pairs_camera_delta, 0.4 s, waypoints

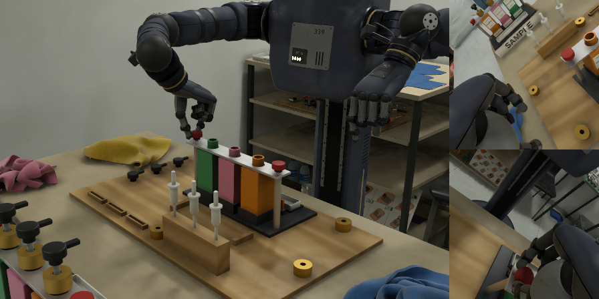R -68 -42 1287, 2 93 36, 76 -25 60, 7, tips 12 30 124, 18 59 125, 7 45 62, -10 43 56, -22 42 51. L 267 -32 1068, 0 94 35, 79 -21 57, 26, tips 15 -18 124, 15 -75 125, 6 -43 74, -10 -41 66, -22 -39 59. Base. Camera 1371, 0 -94 -35

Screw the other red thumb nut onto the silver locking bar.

R: position x=+6 y=+1 z=-2 rotation rx=-0.2 ry=+26.4 rz=+9.9 grip=-7 thumb thumb_x=+9 thumb_y=+37 thumb_z=-17 index index_x=+4 index_y=-31 index_z=-17 middle middle_x=+0 middle_y=+1 middle_z=-1 ring ring_x=+0 ring_y=+0 ring_z=+0 little little_x=+0 little_y=+0 little_z=+0 | L: position x=+1 y=+1 z=-1 rotation rx=+0.0 ry=+0.4 rz=+0.3 grip=+1 thumb thumb_x=+0 thumb_y=+1 thumb_z=+0 middle middle_x=+0 middle_y=+0 middle_z=-1 ring ring_x=+0 ring_y=+0 ring_z=-1 little little_x=+1 little_y=+0 little_z=+0 | base forward=+0 left=+0 turn_left=+0.1
